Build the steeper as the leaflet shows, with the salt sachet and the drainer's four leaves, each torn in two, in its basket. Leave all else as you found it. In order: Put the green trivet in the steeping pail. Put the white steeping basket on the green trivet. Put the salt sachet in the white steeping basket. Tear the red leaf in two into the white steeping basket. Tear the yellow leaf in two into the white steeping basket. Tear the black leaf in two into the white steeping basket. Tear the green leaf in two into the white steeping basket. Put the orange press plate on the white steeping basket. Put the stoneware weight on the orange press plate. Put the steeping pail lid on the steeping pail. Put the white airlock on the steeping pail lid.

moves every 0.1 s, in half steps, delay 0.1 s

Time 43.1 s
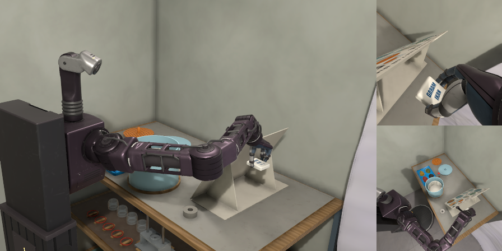C519 R569640572504600503576495565049t513508605i520570606m505569605r491535548l482535543e516609498

R464402548e508452540
R446420554498498502500e504452538
R430440559
R416470560e500468529
R408494558e496464522
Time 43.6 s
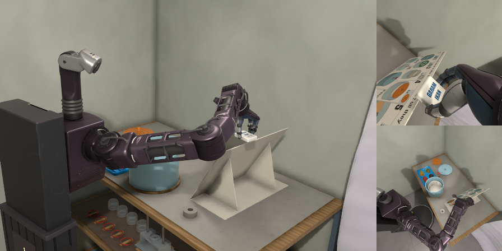C519 R556620586503600502576496565049t513508605i519570605m505569605r492536547l482535543e517598507

R403510555500500502500e494462521
R401518555500498502500e494462529
R401524555500498502500e496468538
R403524555e495466546
R401524555500498502500e489458555
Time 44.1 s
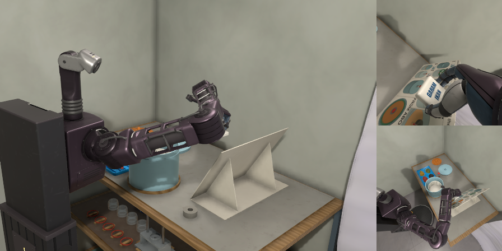C519 R531624600503600502575497566049t513508605i519570605m505569605r492536547l482535543e516588515

R401524555e487460563
R401524553500498502500e485466570
R403524553t499512499i500495500r500501500e478464577
R401524553500500502500e466456583
R401522553500500502500e464464586
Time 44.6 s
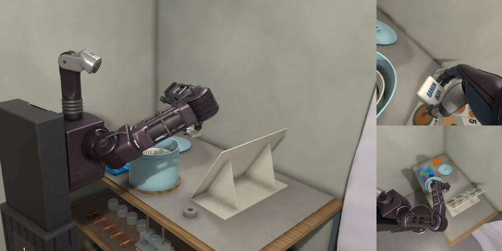C519 R506631615502600501575498566049t513508605i519570605m505569605r492536547l482535543e512578533

R401522553500498502500e463476590
R401524555e452476592
R405522554500498502500e439472587
R408522550e438482583
R420518542e449494569
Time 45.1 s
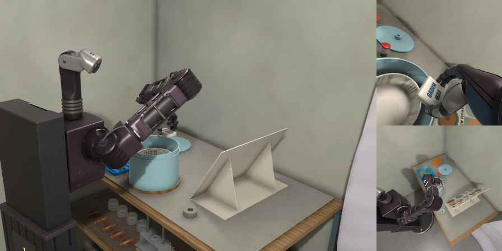C519 R481637629501600500574499567049t512508605i519570605m505569605r492536547l482535543e500569557

R436514534500500502500e460502555
R463508519
R484502507
hold
hold
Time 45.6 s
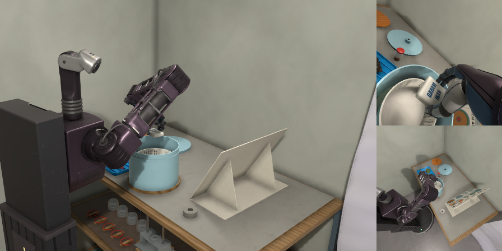C519 R470640635500600500574500567049t512508605i520570605m505569605r492536547l482535543e491569569

hold
hold
R498500498
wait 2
Rt501512499
hold
R498502500
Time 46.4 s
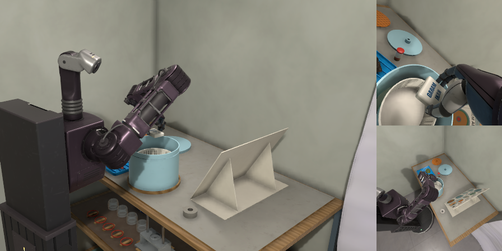C519 R470640634500600500574500567049t512508605i519570605m505569605r492536547l482535543e491569569

R506526499500498500500
R513554499
R512574500498500502500
R508582502497500504500e510542529
R504582501495500505500e515550528
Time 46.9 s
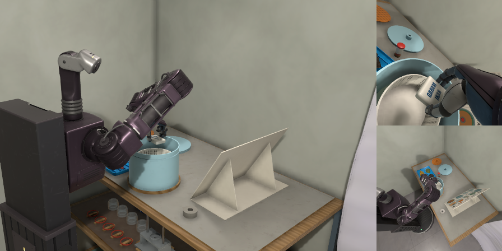C519 R473649634500600499574501568049t513508605i520570605m505569605r492536547l482535543e493574571

R500580500495500505500e523568525
R500578500495500505500e524570521
R500578500494500507500
R498578502494500507500e517568516
R496576501495500505500e518574512
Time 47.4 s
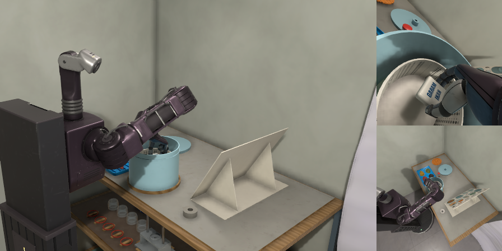C519 R474671634494600494573508567049t513508605i520570605m505569605r492536547l482535543e498590578

R498566500497500505500e510562510
R498552500497500505500
R498530500
hold
hold
